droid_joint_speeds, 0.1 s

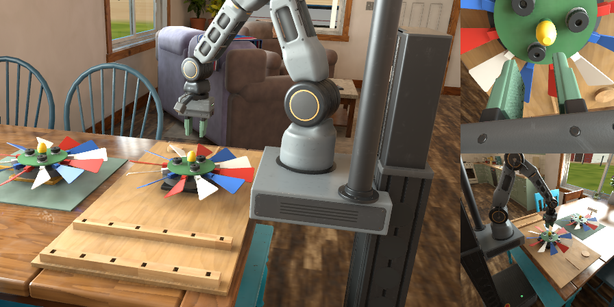R joints 21 16 127 0 36 71, 391 -125 947, 1 0 -100, 100 -3 1, 32. Torso joints 530. Base. Camera 78 1111 1353, 15 -92 -35, -98 -18 4

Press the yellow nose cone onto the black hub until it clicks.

[0.00, -0.37, 0.27, 0.00, 0.09, 0.00, 0.24, 0.000, 0.000, 0.000, 0.00]
